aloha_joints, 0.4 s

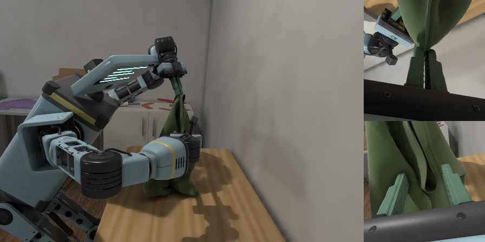R joints 132 58 -99 106 1 44 -89, 503 -108 1040, -3 100 -7, 100 3 0, 48. L joints 152 13 -67 84 103 -90 25, 483 -48 1194, 31 -44 -84, 82 57 0, 4. Torso joints 307. Base. Camera 407 -1129 1370, 8 96 -26, 100 -7 6
[2.648, 0.229, -1.169, 1.466, 1.796, -1.575, 0.430, 0.04, 2.312, 1.019, -1.727, 1.850, 0.014, 0.776, -1.557, 0.44, 0.307, 0.000, 0.000, 0.000]

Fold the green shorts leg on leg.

[2.648, 0.229, -1.168, 1.465, 1.797, -1.575, 0.431, 0.05, 2.304, 1.013, -1.720, 1.786, 0.003, 0.890, -1.563, 0.37, 0.307, 0.000, 0.000, 0.000]
